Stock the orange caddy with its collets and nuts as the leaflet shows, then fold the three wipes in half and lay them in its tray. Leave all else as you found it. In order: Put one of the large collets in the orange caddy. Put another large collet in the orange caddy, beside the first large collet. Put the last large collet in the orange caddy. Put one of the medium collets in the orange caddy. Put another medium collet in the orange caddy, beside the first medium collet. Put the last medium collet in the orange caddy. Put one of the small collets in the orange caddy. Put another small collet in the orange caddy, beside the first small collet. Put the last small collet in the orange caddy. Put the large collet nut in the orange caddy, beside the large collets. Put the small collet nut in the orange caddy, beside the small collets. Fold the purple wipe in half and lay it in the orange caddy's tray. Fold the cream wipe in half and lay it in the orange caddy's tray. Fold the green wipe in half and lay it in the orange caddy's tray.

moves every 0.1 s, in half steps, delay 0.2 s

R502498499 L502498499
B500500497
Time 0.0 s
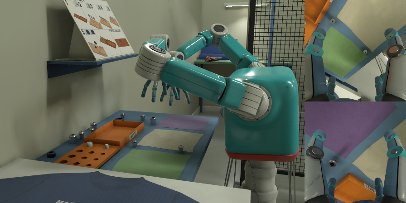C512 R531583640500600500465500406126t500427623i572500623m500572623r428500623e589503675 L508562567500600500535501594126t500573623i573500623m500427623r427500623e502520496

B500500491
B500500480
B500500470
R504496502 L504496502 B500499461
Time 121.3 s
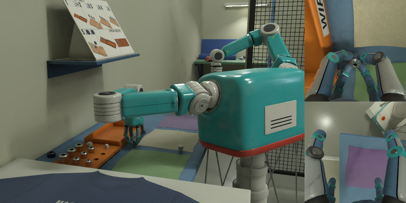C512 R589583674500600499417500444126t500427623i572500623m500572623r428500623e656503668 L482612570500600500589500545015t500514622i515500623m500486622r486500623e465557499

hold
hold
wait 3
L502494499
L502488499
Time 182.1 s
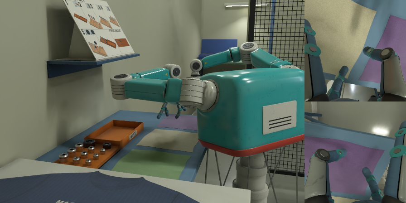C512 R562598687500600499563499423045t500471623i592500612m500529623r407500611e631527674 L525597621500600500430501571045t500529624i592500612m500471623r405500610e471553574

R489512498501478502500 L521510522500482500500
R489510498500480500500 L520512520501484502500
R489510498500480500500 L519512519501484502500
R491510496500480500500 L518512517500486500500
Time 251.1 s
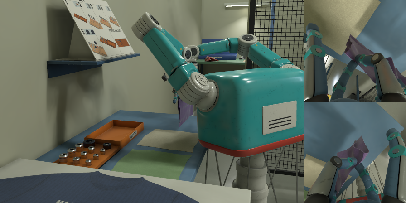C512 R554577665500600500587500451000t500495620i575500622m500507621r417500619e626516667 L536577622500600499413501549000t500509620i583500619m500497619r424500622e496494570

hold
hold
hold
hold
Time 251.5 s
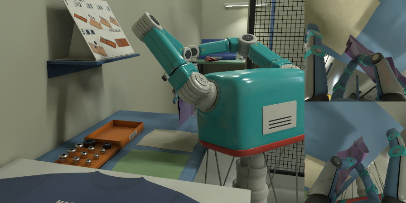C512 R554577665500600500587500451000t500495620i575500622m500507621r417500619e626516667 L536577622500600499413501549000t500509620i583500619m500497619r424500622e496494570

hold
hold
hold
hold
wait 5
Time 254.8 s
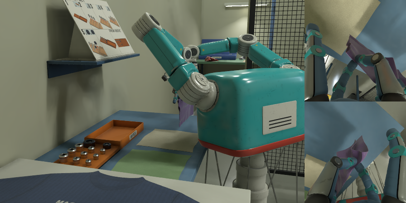C512 R554577665500600500587500451000t500495621i575500622m500506621r417500619e626516667 L536577622500600499413501549000t500509620i583500619m500497619r424500622e496494570

hold
R500498500 L500498500
R499498503 L499498503
R496498505 L498498504
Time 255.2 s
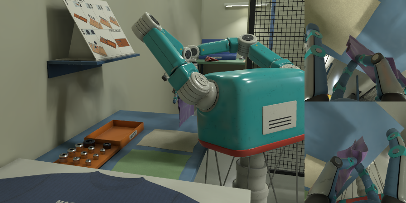C512 R554577665500600500587500451000t500495621i575500622m500506621r417500619e626516667 L536577622500600499413501549000t500509620i583500619m500497619r424500622e496494570

R495498508 L497498507
R495500510 L495500510
R494502516 L492502514
R491502520 L490504518
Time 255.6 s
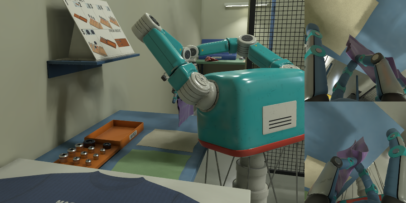C512 R553577666500600500587500451000t500495621i575500622m500506621r417500619e625516667 L535577623500600499413501549000t500509620i583500619m500497619r425500622e496494570

R490502521 L489504519
R489504524 L488504522
R487504525 L489504524
R487504525 L487504525
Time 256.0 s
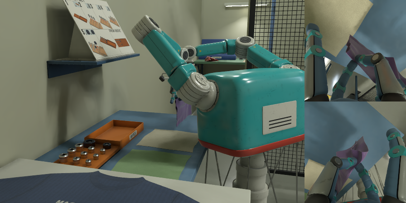C512 R550578672500600500587500451000t500495621i575500622m500506621r417500619e622519667 L533579629500600499413500549000t500509620i583500619m500497619r425500622e496497574

R487504525 L487504525
R488504526 L487504525
R488504526 L487504525
R487504525 L487504525
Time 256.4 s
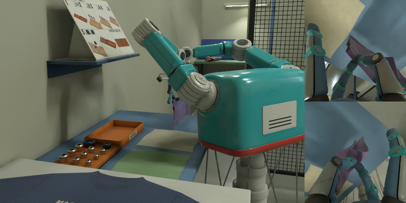C512 R547580678500600500587500451000t500495621i575500622m500506621r417500619e618522667 L530580634500600499413501549000t500509620i583500619m500497619r425500622e496500577

R487502525 L486504523
R487502525 L488502522
R488502522 L490502521
R490502518 L490502518
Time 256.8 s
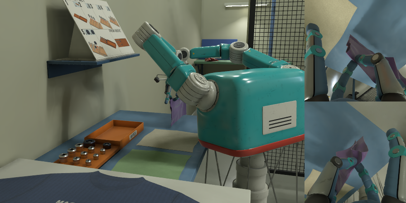C512 R544581683500600500587500451000t500495621i575500622m500506621r417500619e614526665 L526582640500600499413500549000t500509620i583500619m500497619r425500622e496503580

R494502516 L492502514
R494500513 L495500510
R496498509 L496500509
R498498504 L497500507
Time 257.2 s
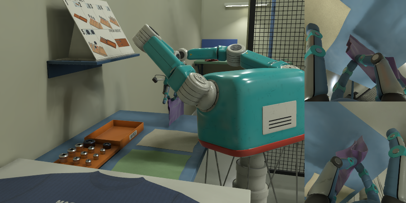C512 R542582687500600500587500451000t500495621i575500622m500506621r417500619e611528664 L525583644500600499413500549000t500509620i583500619m500497619r425500622e496504582

R499498503
hold
R502498499 L503498498
R505502497 L505500497
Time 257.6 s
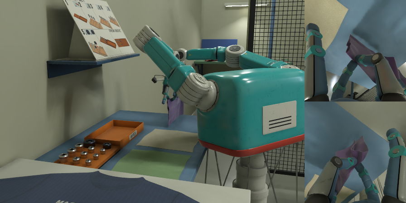C512 R541583688500600500587500451000t500495621i575500622m500506621r417500619e610529663 L524583645500600499413500549000t500509620i583500619m500497619r425500622e496506583

R510502496 L508502495
R511504495 L510504494
R513506494 L515506493
R516508495 L516508492
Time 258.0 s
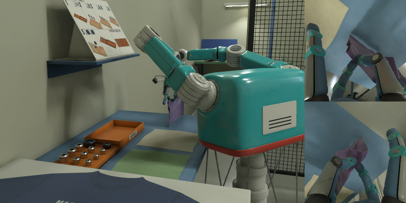C512 R543583688500600500587500451000t500495621i575500622m500506621r417500619e611529664 L525584645500600499413500549000t500509620i583500619m500497619r425500622e497505583

R517508494 L518510491
R519510493 L518512491
R521512492 L518512491
R519512493 L518512491e510496505
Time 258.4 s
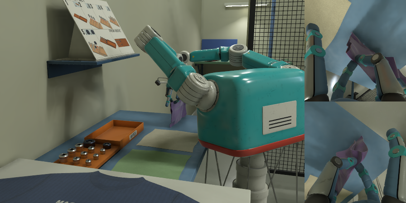C512 R546586687500600500587500451000t500495621i575500622m500506621r417500619e615528667 L529587643500600499413500549000t500509620i583500619m500497619r425500622e498505584

R518512491 L520514490
R519512493 L520514490
R519514493 L518514491
R517514494 L516514492
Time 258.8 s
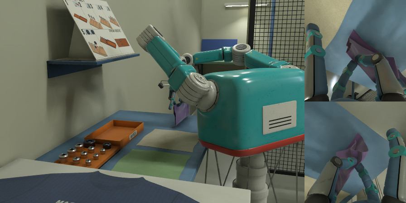C512 R550589685500600500587500451000t500495621i575500622m500506621r417500619e620528670 L533590642500600499413500549000t500509620i583500619m500496619r425500622e500505585

R516514492 L516514492
R516514492 L518514491
R519514493 L518514491
R517514494 L516514492
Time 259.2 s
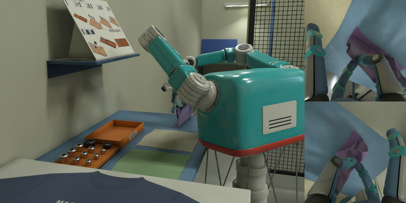C512 R553593684500600500587500451000t500495621i575500622m500506621r417500619e624528672 L536594640500600499413500549000t500509620i583500619m500497619r425500622e502506587

R517514494e512496504 L516514492
R517514494 L518516491
R516514492 L518514491
R517514494 L516514492
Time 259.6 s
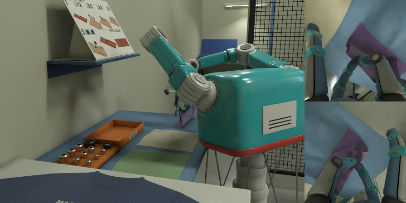C512 R557598682500600500587500451000t500495621i575500622m500506621r417500619e628528673 L540598639500600499413500549000t500509620i583500619m500497619r424500622e504507589

R517514494 L516514492
R517514494 L518514491
R519514493 L518514491
R519514493 L518516491
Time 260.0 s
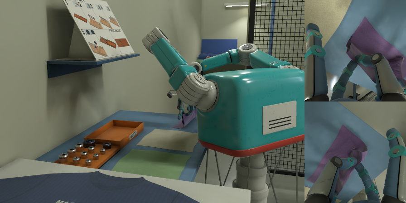C512 R561601681500600500587500451000t500495621i575500622m500506621r417500619e630528674 L543601637500600499413500549000t500509620i583500619m500497619r424500622e506507591

R517514494 L518514491
R516514492 L518514491
R518512491 L518512491
R519512493 L518512491
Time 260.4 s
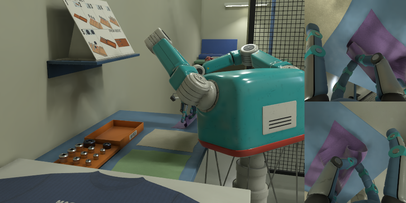C512 R564605679500600500587500451000t500495621i575500622m500506621r417500619e633529675 L547605636500600499413500549000t500509620i583500619m500497619r424500622e508508593

R519512493 L518512491
R519512493 L520514490
R519512493 L520512490
R519512493 L520510490
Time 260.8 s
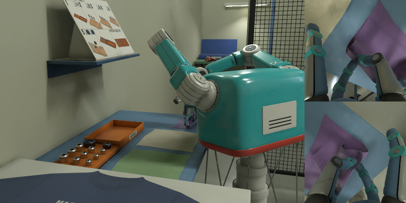C512 R568608678500600500587500451000t500495621i575500622m500506621r417500619e636530677 L551608634500600499413500549000t500509620i583500619m500497619r424500622e511509595

R519510493 L518510491
R517508494 L516510492
R514506496 L515508493
R511504495 L511504495
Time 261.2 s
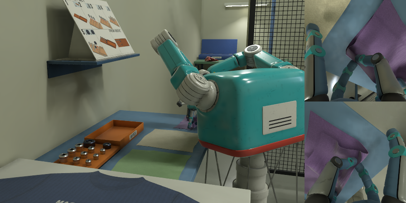C512 R572611676500600500587500451000t500495621i575500622m500506621r417500619e639530677 L555611633500600499413500549000t500509620i583500619m500497619r424500622e515510597

R510504496 L508504495
R506502498 L507502496
R503500498r497500498 Lt500492496i503500498
Rt500503497i505500497m500492494r496500498 Lt500497498i504500498m500504497r495500497
